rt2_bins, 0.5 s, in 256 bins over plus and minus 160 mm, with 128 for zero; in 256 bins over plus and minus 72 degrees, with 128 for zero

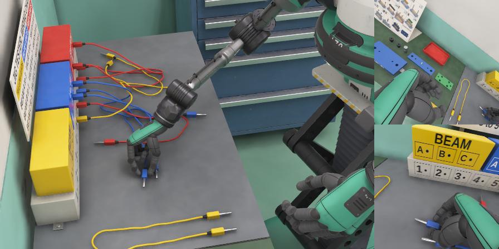R 535 -171 17, 17 40 -90, 89 -45 -3, 7, tips 15 30 124, 15 62 126, 6 43 74, -9 40 65, -21 39 59. L 422 304 318, 14 -81 -57, -81 -42 40, 25, tips 15 -26 124, 21 -67 126, 4 -67 125, -12 -68 122, -27 -69 109. Base. Camera 804 769 939, -30 -72 -62, -91 41 -3

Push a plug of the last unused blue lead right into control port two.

0 128 128 128 128 128 128 254 129 136 126 130 119 125 128 128 127 128 128 128 128 128 127 128 128 128 128 128 128 187 128 128 128 128 128 128 128 128 128 128 128 128 128 128 128 128 128 128
